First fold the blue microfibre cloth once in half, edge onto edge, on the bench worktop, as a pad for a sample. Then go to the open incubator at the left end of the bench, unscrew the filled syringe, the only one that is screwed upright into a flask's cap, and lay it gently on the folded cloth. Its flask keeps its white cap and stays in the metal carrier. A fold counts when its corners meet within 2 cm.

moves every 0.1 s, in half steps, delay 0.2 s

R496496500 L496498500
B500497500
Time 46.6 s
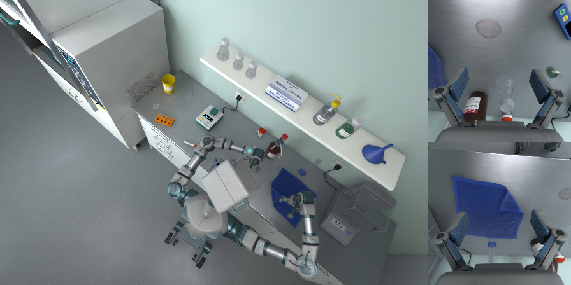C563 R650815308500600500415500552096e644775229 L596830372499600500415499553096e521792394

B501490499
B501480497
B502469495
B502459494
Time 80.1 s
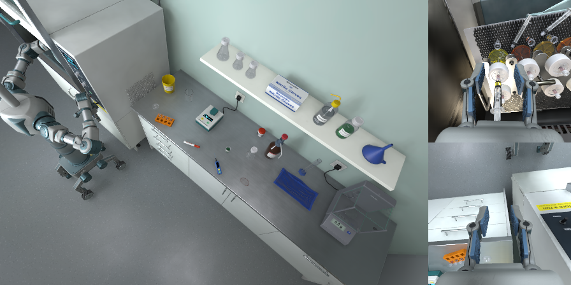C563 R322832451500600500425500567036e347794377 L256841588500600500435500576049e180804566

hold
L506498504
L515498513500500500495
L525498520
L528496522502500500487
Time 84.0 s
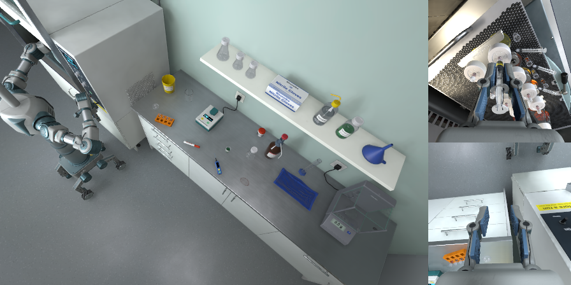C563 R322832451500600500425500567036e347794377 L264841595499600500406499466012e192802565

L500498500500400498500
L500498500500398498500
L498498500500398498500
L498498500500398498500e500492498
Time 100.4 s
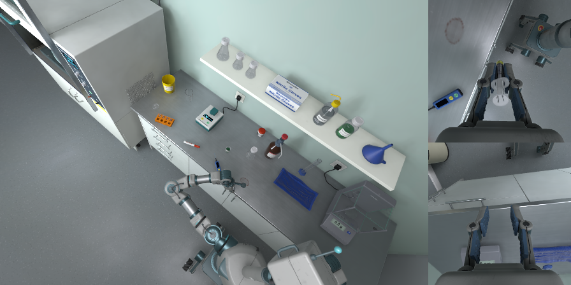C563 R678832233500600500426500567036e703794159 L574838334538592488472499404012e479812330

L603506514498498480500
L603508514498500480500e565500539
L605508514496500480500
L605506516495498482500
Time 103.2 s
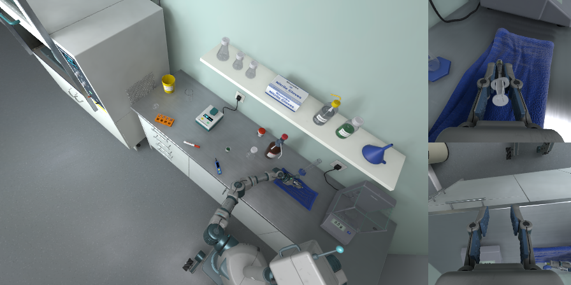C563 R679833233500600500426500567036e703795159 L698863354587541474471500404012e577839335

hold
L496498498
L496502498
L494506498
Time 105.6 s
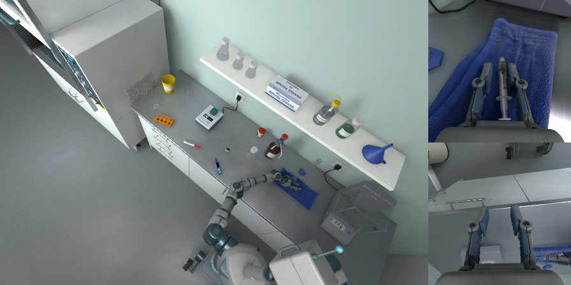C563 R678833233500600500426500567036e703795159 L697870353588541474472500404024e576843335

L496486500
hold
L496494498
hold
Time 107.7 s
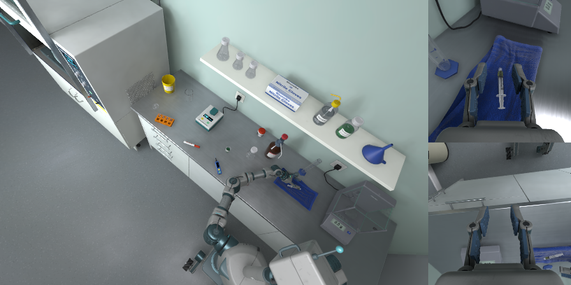C563 R678833233500600500426500567036e703795159 L689849355588541475472500404042e566834342

L471474506
L484486503
hold
hold
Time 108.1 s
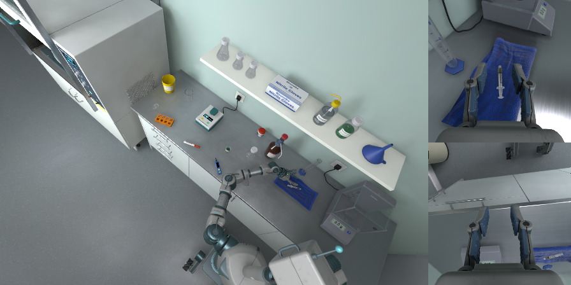C563 R678832233500600500426500567036e702795159 L684844357588541474472500404042e561831344

hold
hold
hold
hold
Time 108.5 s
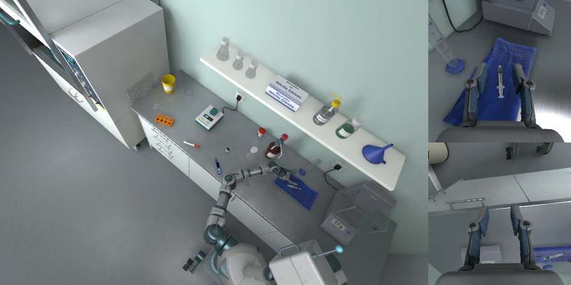C563 R678833233500600500426500567036e702795158 L684843357587541474472500404042e560831345

hold
hold
hold
hold
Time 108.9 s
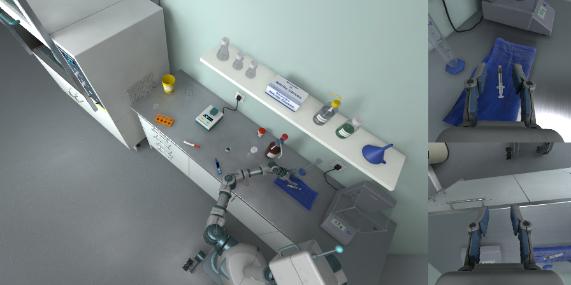C563 R678833233500600500426500567036e702795158 L684843357587541474472500404042e560831345

done
